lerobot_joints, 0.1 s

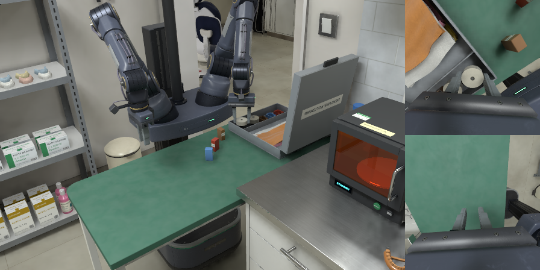R joints 19 9 3 108 -23 59 -95, 378 -354 160, 0 0 -100, -100 -1 0, 27. L joints -23 25 -7 133 -31 32 2, 310 134 55, 0 0 -100, -68 -73 0, 49. Torso joints 533. Base. Camera 1493 -766 804, -76 44 -48, 53 84 -6
{"right_j1.pos": 19.0, "right_j2.pos": 8.6, "right_j3.pos": 3.1, "right_j4.pos": 108.2, "right_j5.pos": -22.9, "right_j6.pos": 59.2, "right_j7.pos": -95.2, "right_grip.pos": 25, "left_j1.pos": -23.4, "left_j2.pos": 24.8, "left_j3.pos": -6.8, "left_j4.pos": 132.8, "left_j5.pos": -31.3, "left_j6.pos": 32.5, "left_j7.pos": 1.9, "left_grip.pos": 45, "t1.pos": 532.9, "forward.pos": 0.0, "left.pos": 0.0, "turn_left.pos": 0.0}

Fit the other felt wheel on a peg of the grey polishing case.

{"right_j1.pos": 19.0, "right_j2.pos": 8.6, "right_j3.pos": 3.1, "right_j4.pos": 108.2, "right_j5.pos": -22.9, "right_j6.pos": 59.2, "right_j7.pos": -95.2, "right_grip.pos": 25, "left_j1.pos": -23.6, "left_j2.pos": 25.6, "left_j3.pos": -7.2, "left_j4.pos": 133.0, "left_j5.pos": -31.9, "left_j6.pos": 31.4, "left_j7.pos": 2.5, "left_grip.pos": 41, "t1.pos": 532.9, "forward.pos": 0.0, "left.pos": -0.1, "turn_left.pos": 0.0}
